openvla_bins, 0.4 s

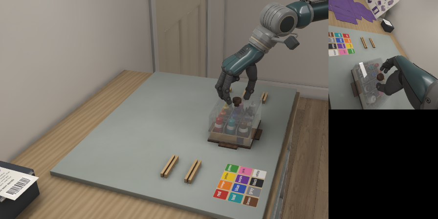R 195 -34 1022, 3 87 49, -96 15 -22, 38, tips 15 20 124, 24 73 126, 6 73 125, -10 42 58, -22 41 52. Base. Camera 596, -5 -87 -48

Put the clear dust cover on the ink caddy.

128 106 115 128 128 128 126 128 128 128 128 128 128 128 128 128 128 127 130 128 127 132 128 128 128
